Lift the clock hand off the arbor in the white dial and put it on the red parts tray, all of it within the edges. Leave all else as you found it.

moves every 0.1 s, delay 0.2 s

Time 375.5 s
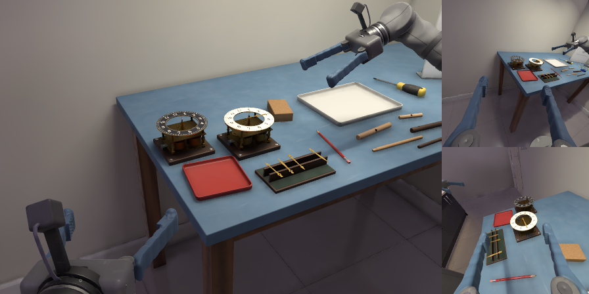C532 R562596488414543472471505596124e673598451 L467593350503526597600499497124e521591227

hold
R498500500500500499500
R495500500501499498492
R487502499503498495500
R479503498504497491461
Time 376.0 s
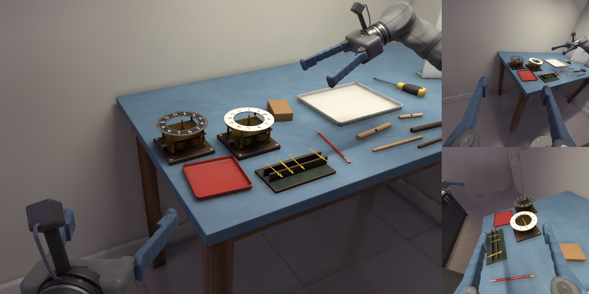C532 R562596488414544472471505596124e672598452 L467593350503526597600499497124e521591227

R470507497506496487500
R462509496508496483460
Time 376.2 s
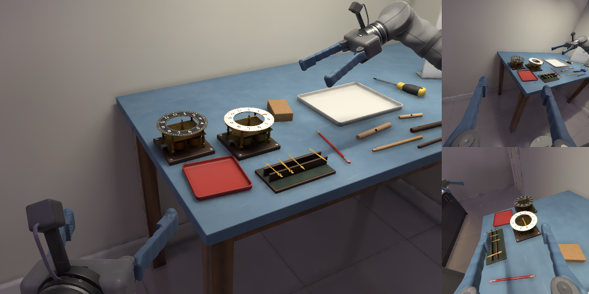C532 R560596488416546472470504595110e671596455 L467593350503526597600499497124e521591227

R457513496510495480468
R455516497511495479500e457461544
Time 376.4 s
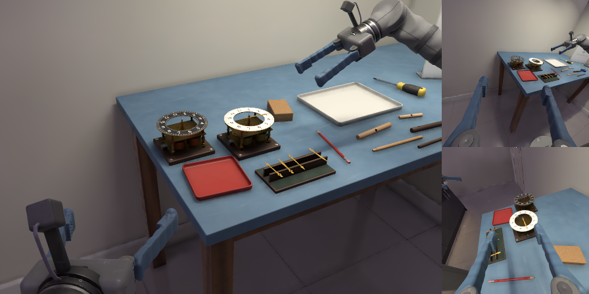C532 R553597487421555471468504595068e668591461 L467593350503526596600499497124e521591227

R456519498511495478468e447467539
R456522498511495478500e437477532
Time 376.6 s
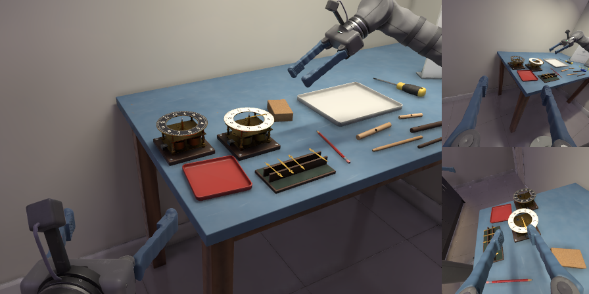C532 R546600487429565472465502594053e663584468 L467593350503526596600499497124e521591227

R457523499511495479478
R460524498511494480500
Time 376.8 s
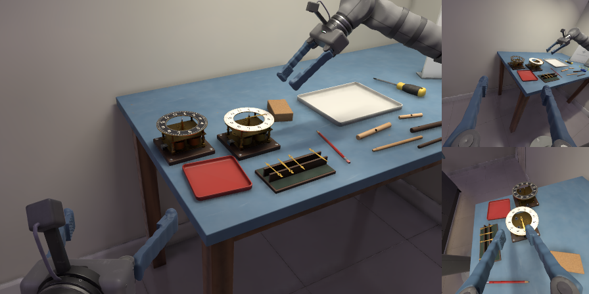C532 R540603486438574474463502593021e654580474 L467593350503526596600499497124e521591227

R466523499510495481500
R472522499509496483500
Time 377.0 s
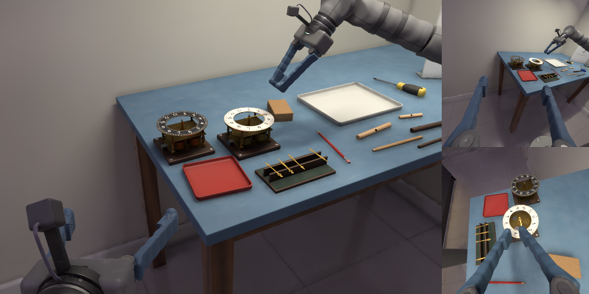C532 R533607486447582476460501592015e643578477 L467593350503526596600499497124e521591227

R479521499508497487500
R485521499506498491500
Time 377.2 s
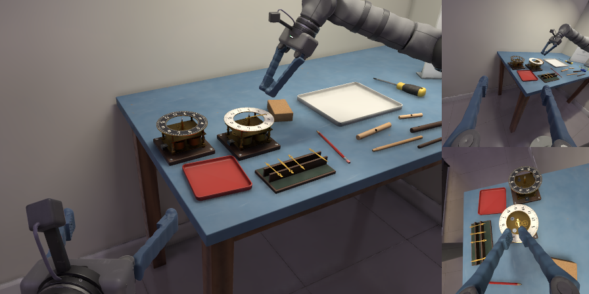C532 R529610486454586478458501591015e634577479 L467593350503526596600499497124e521591227

R491519499
R495516500
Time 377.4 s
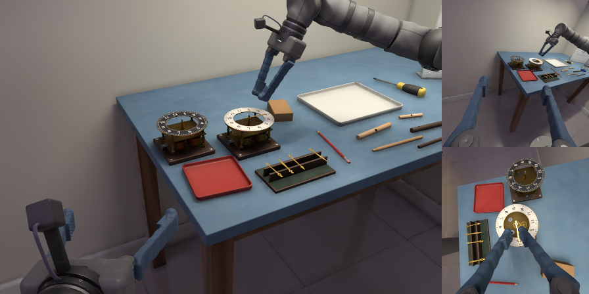C532 R526614486462591481456500590015e629576479 L467593350503526596600499497124e521591227

R498511499
R499507500
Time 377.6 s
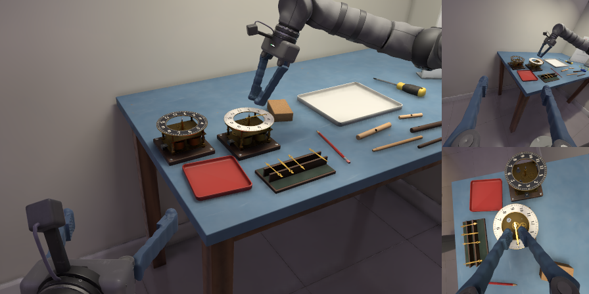C532 R525616486464591482456500590015e627577479 L467593350503526596600499497124e521591227

hold
hold
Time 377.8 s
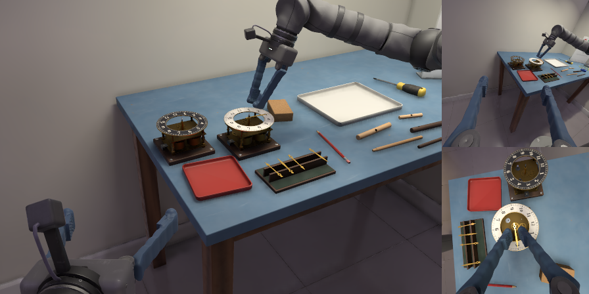C532 R524618486464592482456500590015e627578479 L467593350503526597600499497124e521591227

hold
R500500500
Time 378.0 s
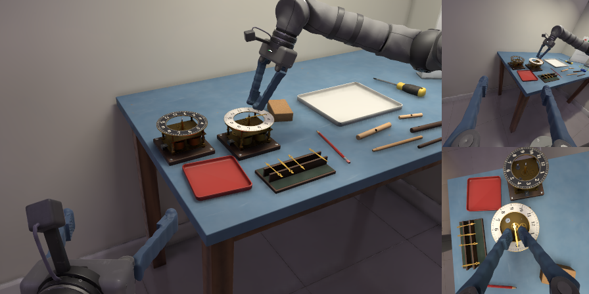C532 R524618486464592482456500590015e627578479 L467593350503526597600499497124e521591227

hold
R500502499
R501507499500499500500
R501512499
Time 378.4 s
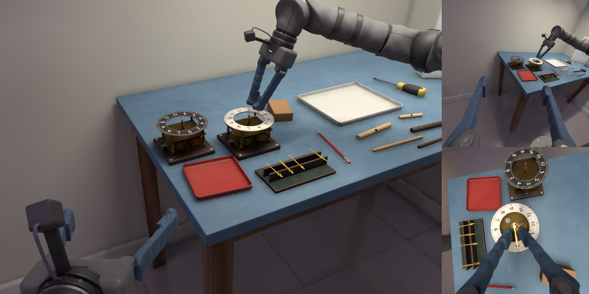C532 R524618486464592483456500590015e627578479 L467593350503526597600499497124e521591227

R501515499
R501516499
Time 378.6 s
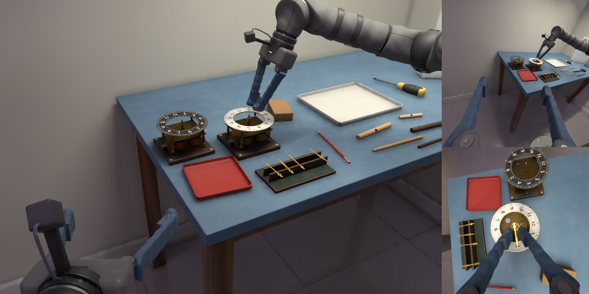C532 R525620486464592482456500590015e627578479 L467593350503526597600499497124e521591227

R501516499
R500513500
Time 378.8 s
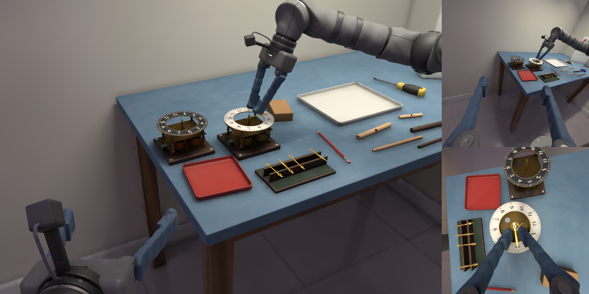C532 R525623485464592482455500589015e628579478 L467593350503526597600499497124e521591227

R500510500
R500506500
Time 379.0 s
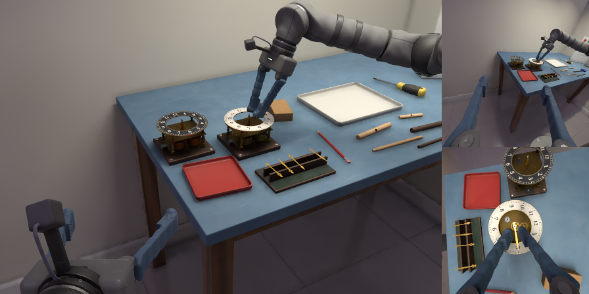C532 R525625486464592482455500589015e628580478 L467593350503526597600499497124e521591227

hold
hold
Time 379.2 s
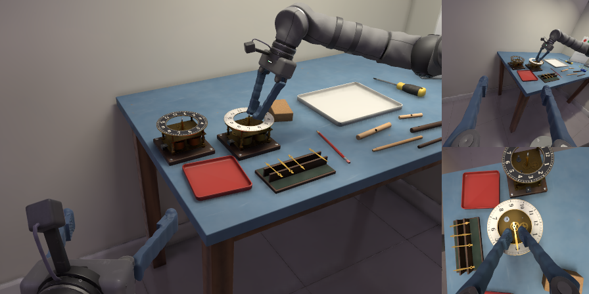C532 R525626486464592482455500589015e628581477 L467593350503526597600499497124e521591227

hold
R500500500500500500485
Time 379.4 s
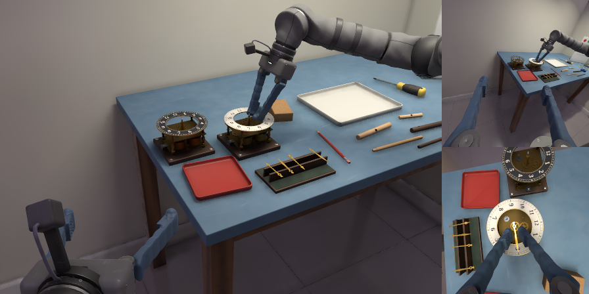C532 R525626486464592482455500589015e628581477 L467593350503526597600499497124e521591227

hold
hold
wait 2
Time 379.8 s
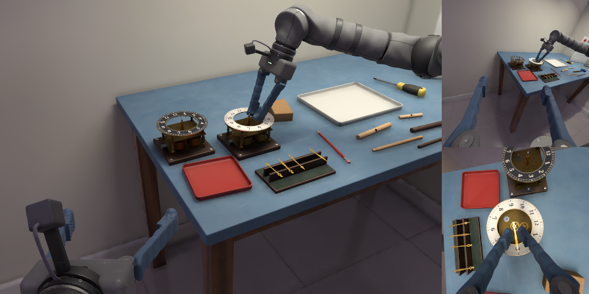C532 R525626486464592482455500589011e628581477 L467593350503526597600499497124e521591227

hold
hold
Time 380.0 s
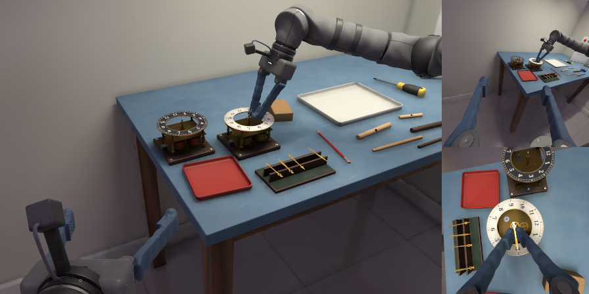C532 R525626486464592482455500589003e628581477 L467593350503526597600499497124e521591227

hold
R500499500
R500498500
R500494500
R500490500
R500483500e498496502
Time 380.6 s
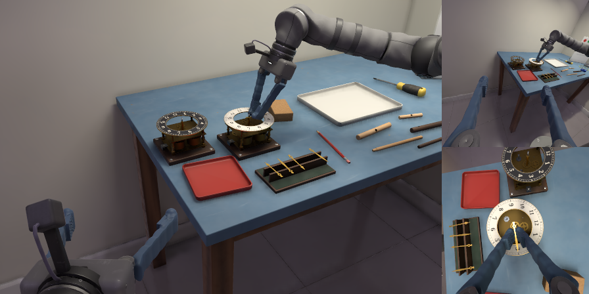C532 R525625486464592482455500589003e628580478 L467593350503526597600499497124e521591227

R499477498
R493473488500503500500
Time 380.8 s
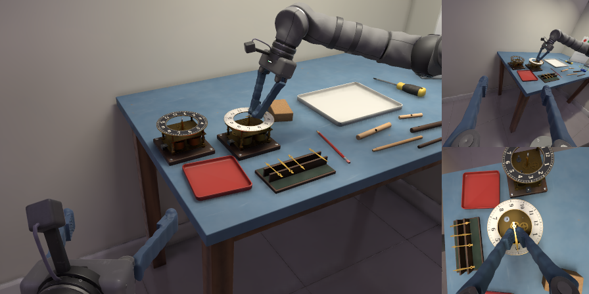C532 R525624485464592482455500589003e628580478 L467593350503526597600499497124e521591227

R485473476500506500500
R476478460500510501500
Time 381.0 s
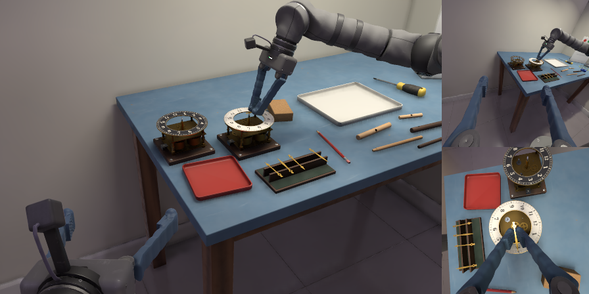C532 R524619485464592482456500590003e627579478 L467593350503526597600499497124e521591227

R469485448499513501500
R465492440499515502500e469519488
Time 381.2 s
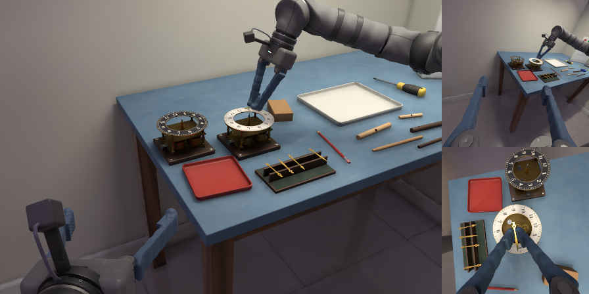C532 R522616482463592484458500591003e625579478 L467593350503526597600499497124e521591227

R463497437499516502500e466517487
R463504437499517503500e466511489
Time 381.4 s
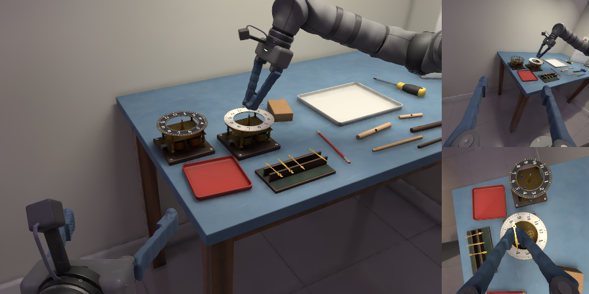C532 R517614474462591486465500594003e620581477 L467593350503526597600499497124e521591227

R463512439499517503500e467503492
R467523445499516503500e472499494
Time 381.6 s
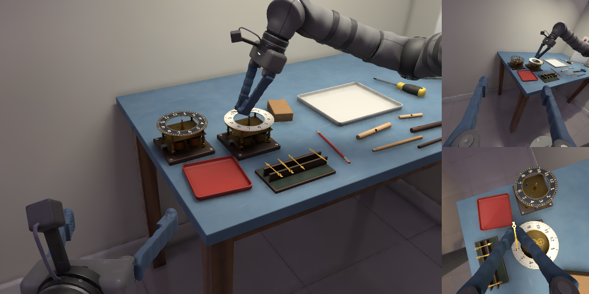C532 R510614462459591490475500597003e615583475 L467593350503526597600499497124e521591227

R473534454499515503500e477502493
R481540466499513502500e485504494
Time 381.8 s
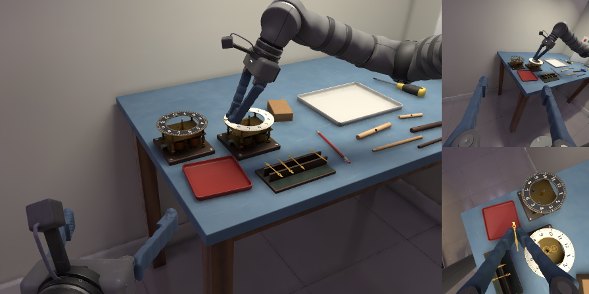C532 R505617453458590494484499599003e610583474 L467593350503526596600499497124e521591227

R488542477499510502500e492509493
R493539486e498511493
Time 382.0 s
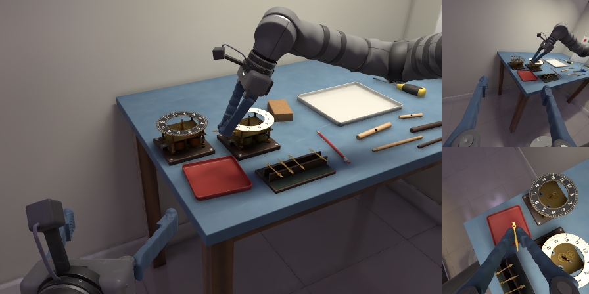C532 R501622447456590497492500600003e607583473 L467593350503526596600499497124e521591227

R497534493
R498526497500502501500
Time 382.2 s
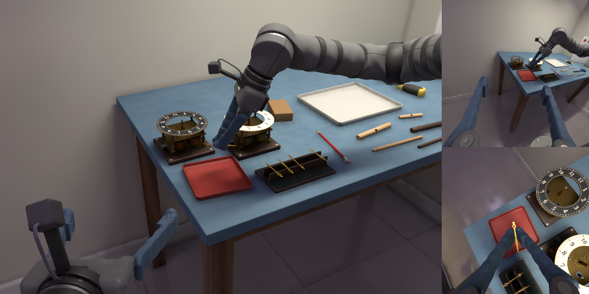C532 R500627445456590498495500600003e606585472 L467593350503526596600499497124e521591227

R499518499
R500511499
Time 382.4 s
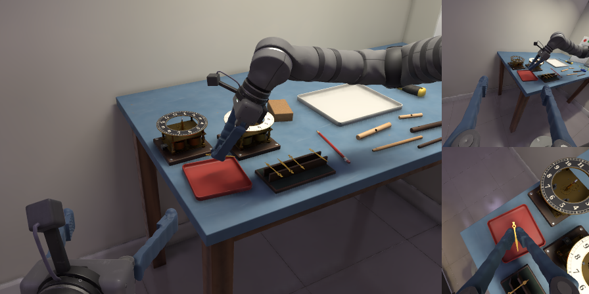C532 R499632444455589498497500600003e606587471 L467593350503526597600499497124e521591227

hold
hold
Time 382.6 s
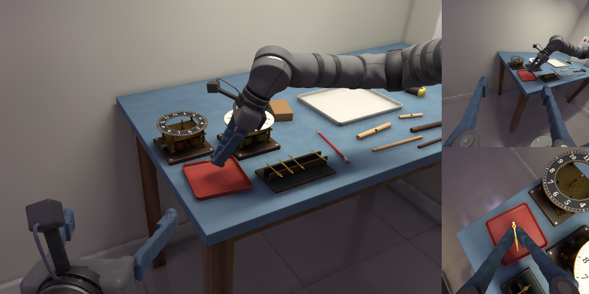C532 R499635443455589499498500600003e607588471 L467593350503526597600499497124e521591227

R500501500
hold
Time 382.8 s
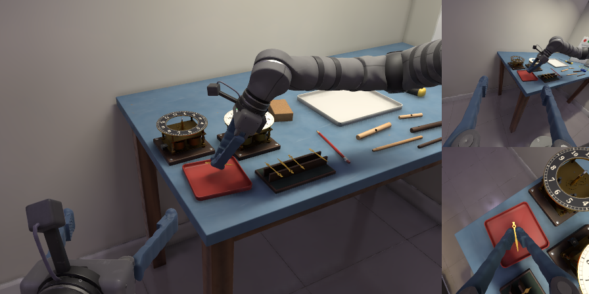C532 R499636443455589499498500600003e607588471 L467593350503526597600499497124e521591227

hold
R500503500500500501500
R500506500500500502500
R500510500500500504500
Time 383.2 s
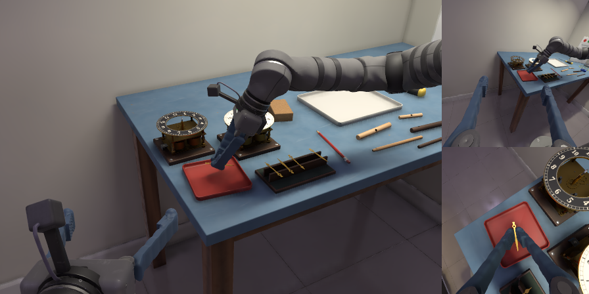C532 R499636443455589499498500600003e607588471 L467593350503526597600499497124e521591227

R500513500500500506500
R500514500500500507500
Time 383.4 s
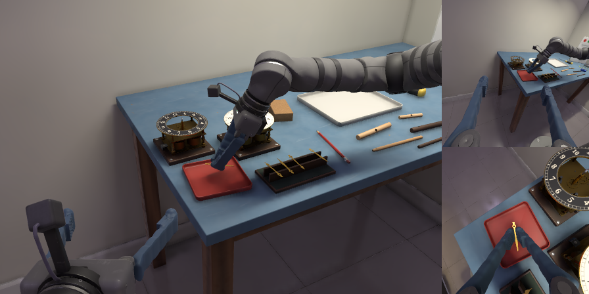C532 R499638443453588499498500600003e608589470 L467593350503526597600499497124e521591227

R500514500500500506500
R500511500500500505500
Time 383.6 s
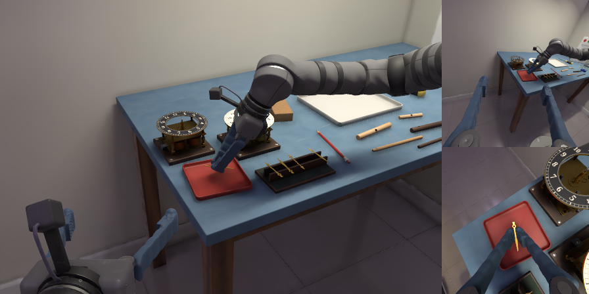C532 R499640443450587499498500600003e610591470 L467593350503526597600499497124e521591227

R500508500500500504500
hold
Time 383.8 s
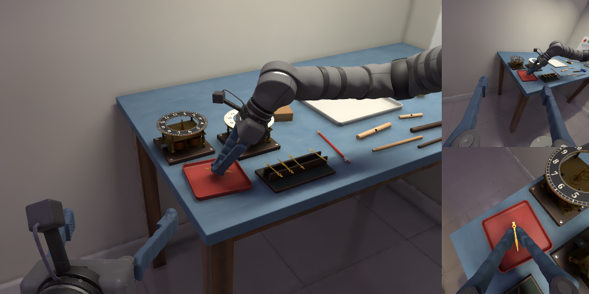C532 R499642443448585499498500600003e612593469 L467593350503526597600499497124e521591227

hold
hold
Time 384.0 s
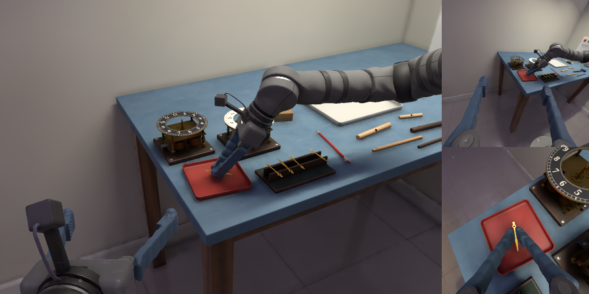C532 R499643443446584499498500600003e613594468 L467593350503526597600499497124e521591227

hold
R500500500500500500510
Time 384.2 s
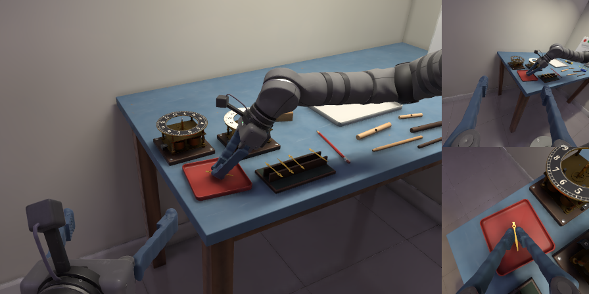C532 R499643443446584499498500600003e614594468 L467593350503526597600499497124e521591227

R500500500500500500509
hold
hold
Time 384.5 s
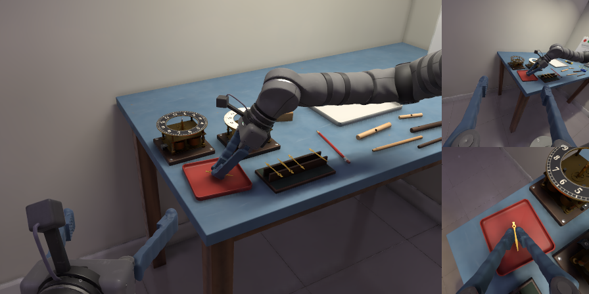C532 R499643443446584499498500600003e614594468 L467593350503526597600499497124e521591227

hold
hold
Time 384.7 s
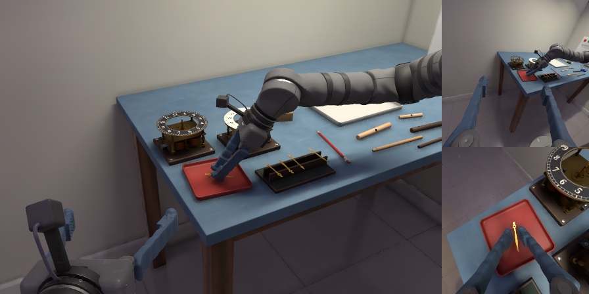C532 R499643443446584499498500600015e614594468 L467593350503526597600499497124e521591227

hold
R500496500500500499500
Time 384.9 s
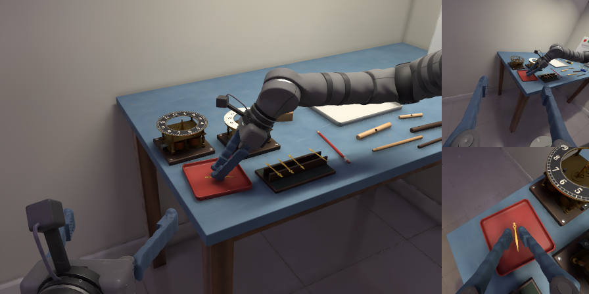C532 R499643443446584499498500600015e614594468 L467593350503526597600499497124e521591227

R500491500500500498518
R501480500500500497500
R503470500500500495540
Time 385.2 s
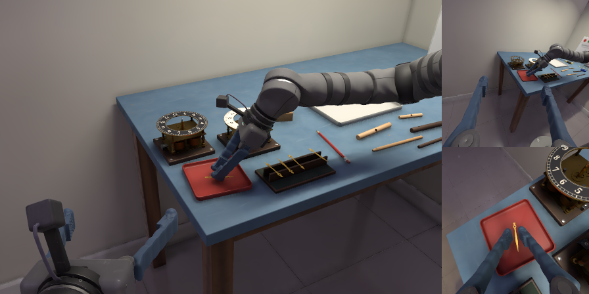C532 R499642443447584499498500600015e613594469 L467593350503526597600499497124e521591227

R508458501500500494540
R513451501500500492526
